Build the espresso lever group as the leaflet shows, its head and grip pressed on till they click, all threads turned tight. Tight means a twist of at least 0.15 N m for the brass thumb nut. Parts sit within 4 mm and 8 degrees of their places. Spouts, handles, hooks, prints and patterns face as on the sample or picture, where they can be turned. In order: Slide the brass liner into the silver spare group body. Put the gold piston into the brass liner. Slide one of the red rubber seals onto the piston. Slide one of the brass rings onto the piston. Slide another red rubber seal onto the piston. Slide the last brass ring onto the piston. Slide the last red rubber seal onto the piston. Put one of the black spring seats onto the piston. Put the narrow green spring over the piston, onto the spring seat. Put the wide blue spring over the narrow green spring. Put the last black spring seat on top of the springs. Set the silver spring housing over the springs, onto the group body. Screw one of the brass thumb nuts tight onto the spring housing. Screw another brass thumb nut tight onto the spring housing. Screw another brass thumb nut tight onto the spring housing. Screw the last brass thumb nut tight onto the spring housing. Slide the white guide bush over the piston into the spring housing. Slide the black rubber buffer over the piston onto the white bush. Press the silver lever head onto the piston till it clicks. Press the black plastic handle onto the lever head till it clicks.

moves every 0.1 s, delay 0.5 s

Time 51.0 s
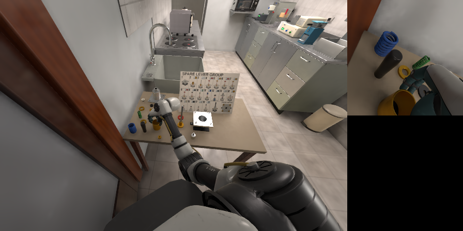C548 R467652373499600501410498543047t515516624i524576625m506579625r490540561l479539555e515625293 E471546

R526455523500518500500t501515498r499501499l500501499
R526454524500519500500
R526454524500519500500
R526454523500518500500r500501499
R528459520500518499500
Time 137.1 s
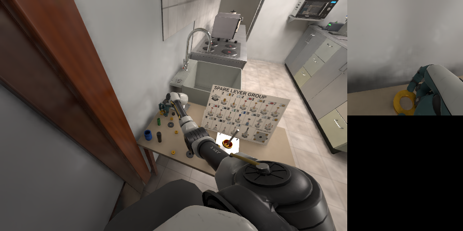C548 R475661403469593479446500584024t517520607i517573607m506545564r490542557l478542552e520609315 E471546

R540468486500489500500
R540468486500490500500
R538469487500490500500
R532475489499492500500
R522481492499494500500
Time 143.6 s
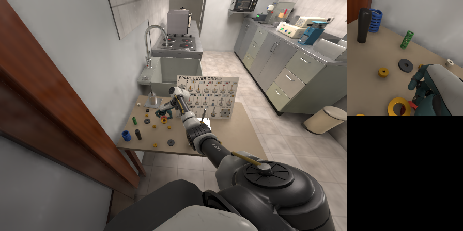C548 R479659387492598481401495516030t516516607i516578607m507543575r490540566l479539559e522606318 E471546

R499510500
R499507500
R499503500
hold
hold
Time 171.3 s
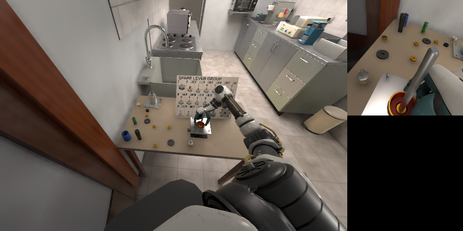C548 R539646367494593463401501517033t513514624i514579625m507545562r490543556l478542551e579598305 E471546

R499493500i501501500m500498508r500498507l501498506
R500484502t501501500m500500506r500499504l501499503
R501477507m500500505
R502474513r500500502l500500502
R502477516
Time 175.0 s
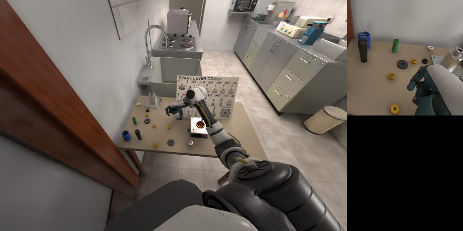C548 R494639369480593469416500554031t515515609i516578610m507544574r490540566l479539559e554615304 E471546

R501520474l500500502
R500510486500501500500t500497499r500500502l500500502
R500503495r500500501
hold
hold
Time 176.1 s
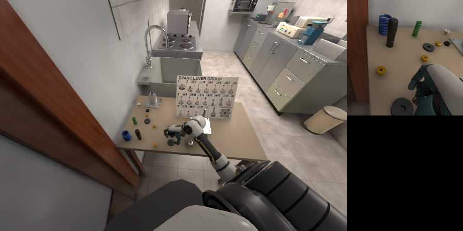C548 R492659343476593472423500564030t516516607i516578607m507543574r490540566l479539559e560627274 E471546

hold
R500508499
R500516499
R500520499
R499516500
R499512500
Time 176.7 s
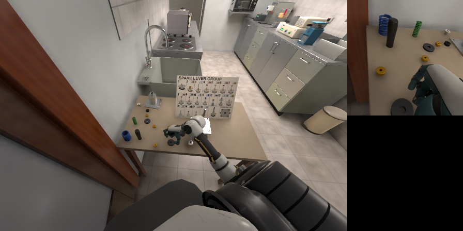C548 R491659344476593471423500564030t516516607i516578607m507543574r490540566l479539559e560628274 E471546

R499508500
R499504499
hold
hold
Rt500505499i500495500
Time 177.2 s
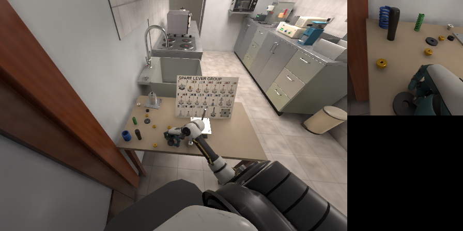C548 R492667344476593471423500564030t516516607i516578607m507543574r490540566l479539559e558629272 E471546

hold
hold
R499499500t500502500i500498500
Rt500501500
Rt500503499i501496499m500500497r500500498l500500498
Rt500505499i501494498r500500497l501500497
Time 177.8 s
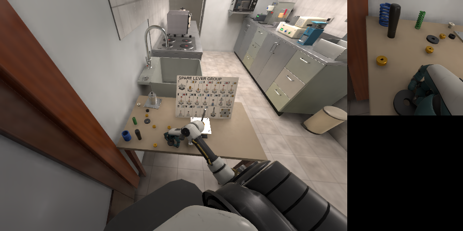C548 R492668344477593471423500564027t516518607i516576607m507543574r490540566l479539559e557629272 E471546

Rm500500497
Rt500505499i500495499m500500497r500500497l501501497
Rt500503500i500498500m500500497r500500497
Rt500502500m500500497l500500498
Rm500500497r500501498l500501498
R500495499m500501498
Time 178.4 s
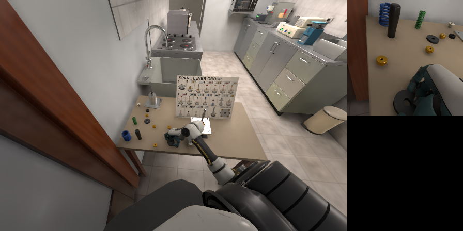C548 R492668344476593471423500564023t517520606i517573607m507543572r490540564l479539557e557629271 E471546

R500487499
R499481499
R499480500
R499484500
Rt500503499i501496499r499501499
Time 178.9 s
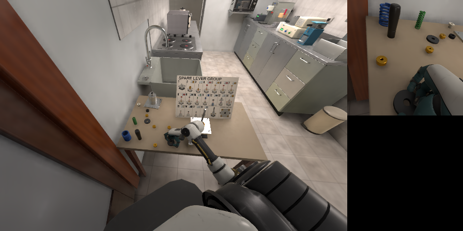C548 R491668344476593471423500564023t517520607i516573607m507543567r491541560l479540554e557629271 E471546

R499496499t500504499m500500499r499501498l500500499
Rt500505499i501495499m500500498
Ri500495498m500500497r500501498l500501498
R501497500t500506498i500494498r500501498
R507488503500499500500m500501498
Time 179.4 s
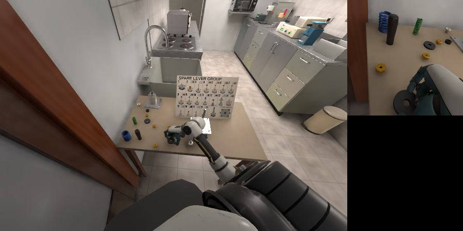C548 R492661344476593472423500564024t517520607i516573608m507544566r491541560l479541553e559628273 E471546

R514478507500497500500t501507498i501493498
R522467511500496500500
R527460514500495500500
R529456515500494500500
R529456515499494500500
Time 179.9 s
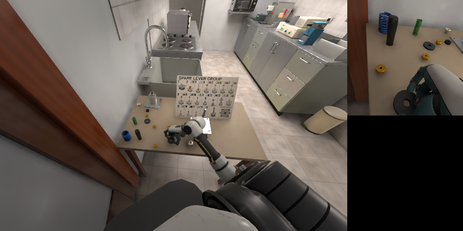C548 R492660344476593471423500564023t516520607i517573607m507544563r490543557l478542551e560628273 E471546

R529456514499494500500
R529456515500495500500
R529456515500495500500
R529456515500494500500
R529456515500494500500
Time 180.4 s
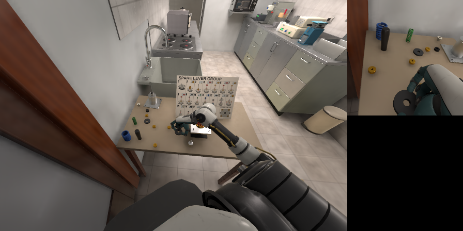C548 R504643350479593470418500557024t517520607i517573607m507545563r490543556l478542551e580612286 E471546

R530457515500493500500
R532462515500490500500
R534469515500486501500
R530485513499484501500
R524501509499483500500
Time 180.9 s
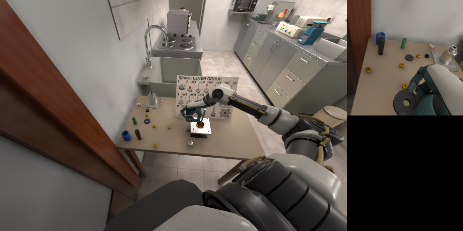C548 R519622357482593467412500548024t517520607i517573607m507545563r490543556l478542551e598575299 E471546

R516509505499485499500
R510508502499488499500
R504504500
hold
hold
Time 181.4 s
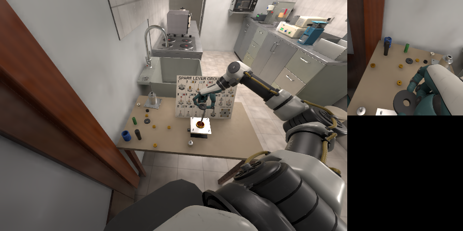C548 R535609365488593465405499530024t517520607i517573607m507545563r490543556l478542551e597568303 E471546

hold
hold
R500504499
R500510499
R500516499
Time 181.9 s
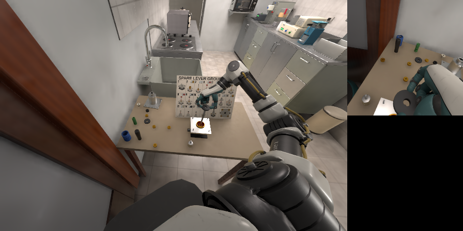C548 R539612366494593463401500517024t517520607i517573607m507545563r490543556l478542551e589580307 E471546

R500520498
R500529498
R500538499
R499545499501499500500
R499547499
R499541499
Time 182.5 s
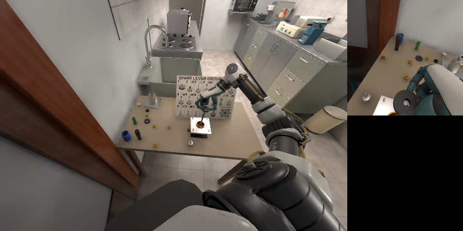C548 R540616366494593463401500517024t517520607i517573607m507545563r490543556l478542551e588582307 E471546

R499533499
R499523499
R500516499
R500508499
hold
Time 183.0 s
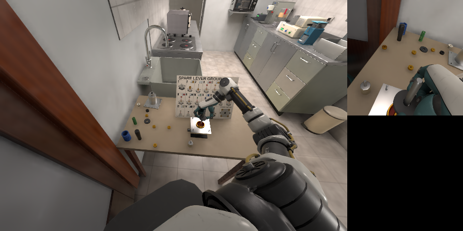C548 R540636366494593463401500516024t517520606i517573607m507545563r490543556l478542551e584592305 E471546

hold
hold
hold
hold
R500497498
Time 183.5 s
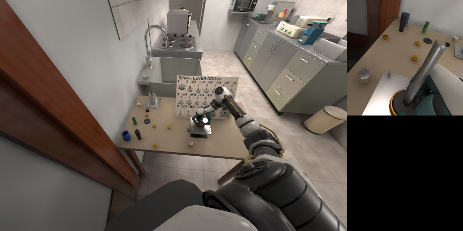C548 R540648366494593463401500516024t517520606i517573607m507545563r490543556l478542551e579599304 E471546

hold
hold
hold
Rt500504499i501496499
Rt499500500i500499500
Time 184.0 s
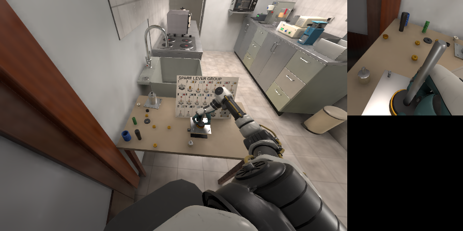C548 R540648366494593463401500516024t517520606i517573607m507545563r490543556l478542551e579599304 E471546

Rt500498500i500502500
Rt499496501i499504500
Rt499495500i499504499
Rm500499502r500499501l500499501
Ri500502500m500499505r500499504l500500503
Rm500500506l500498505
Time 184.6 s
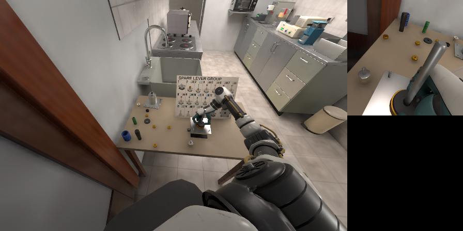C548 R540648366494593463401500516024t517520607i517574608m507545563r490543556l478542551e579599304 E471546

Rm500500506r500499507l500499503
Rt500501500m500500506l501498504
Rt500501500m500499505r500499505
Rr500500502l501499503
Rr500500501
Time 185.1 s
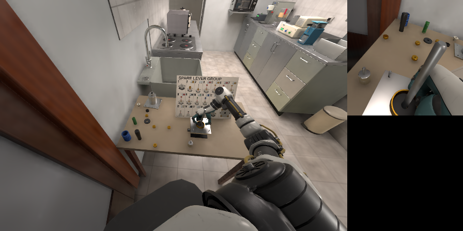C548 R540648366494593463401500516031t516515607i516578607m507544566r490541559l478541553e579599304 E471546

R499497500t500499500
R500487504l500500501
R501476510
R503475516
R503481518
R501490512
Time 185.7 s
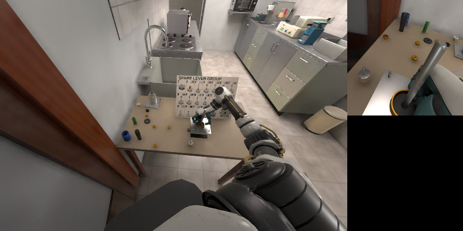C548 R540648366494593463401500516030t516516607i516579607m507544574r490540566l479539559e579599304 E471546

R500495505
hold
hold
R499498498
R499498498
